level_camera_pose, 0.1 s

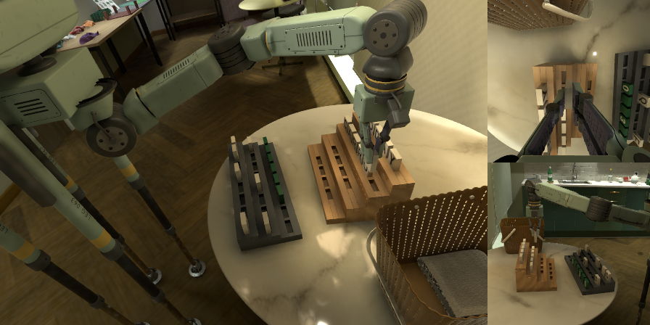R 200 402 436, -1 100 0, -100 -1 1, 11. Base. Camera 1346, -13 65 75, 98 19 0
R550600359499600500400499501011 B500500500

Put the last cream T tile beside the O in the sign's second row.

R553610357500600500400500502000
